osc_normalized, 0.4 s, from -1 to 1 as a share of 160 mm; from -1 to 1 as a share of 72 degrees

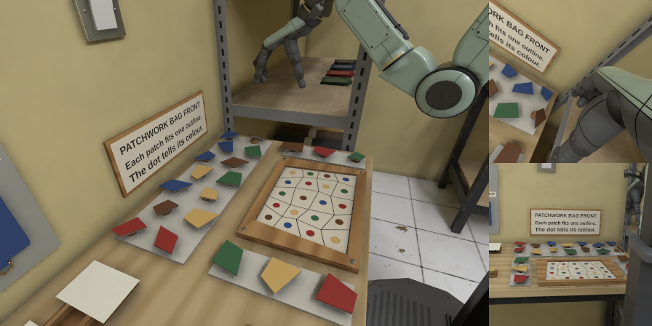R 591 -75 187, 0 0 -100, 100 0 0, 111, tips 19 -13 148, 26 125 149, 5 110 149, -16 117 146. Base. Camera 310 637 384, 42 -74 -53, -88 -47 -4

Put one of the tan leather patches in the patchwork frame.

[0.000, 0.000, 0.000, 0.000, 0.000, 0.000, -0.40, 0.000, 0.000, 0.000, -0.024, 0.000, -0.007, 0.013, -0.223, -0.279, 0.015, -0.296, -0.384, 0.000, 0.000, 0.000]
